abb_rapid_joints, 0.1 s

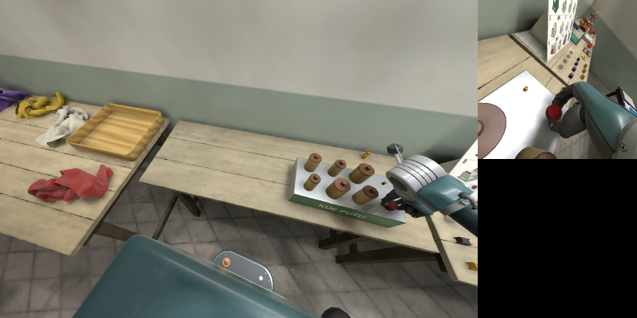R joints 63 70 -78 112 44 -99 119, 468 -383 100, 0 1 -100, 23 -97 -1, 29, tips 14 26 124, 24 70 125, 6 71 125, -10 40 63, -21 39 57. Torso joints 708. Base. Camera 119 20 618, 53 21 -82, 36 -93 0
MoveAbsJ [62.8,70.3,-77.6,112.3,44.4,-99.4,118.8], vmax, fine, tool0;
g_MoveTo 28.9;
Set_thumb [14.2,26.5,123.8];
Set_index [24.2,70.1,125.4];
Set_middle [6.4,70.6,125.1];
Set_ring [-9.7,40.2,63.3];
Set_little [-21.4,39.1,57.5];
Set_torso [707.9];
Set_base [0.0,0.0,0.0];

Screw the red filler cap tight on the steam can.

MoveAbsJ [62.6,67.3,-76.0,109.0,47.3,-105.5,126.5], vmax, fine, tool0;
g_MoveTo 13.3;
Set_thumb [17.1,46.9,117.3];
Set_index [22.3,58.8,122.8];
Set_middle [5.9,58.5,121.1];
Set_ring [-9.7,40.3,61.2];
Set_little [-20.2,39.1,55.8];
Set_base [-0.1,0.1,0.0];
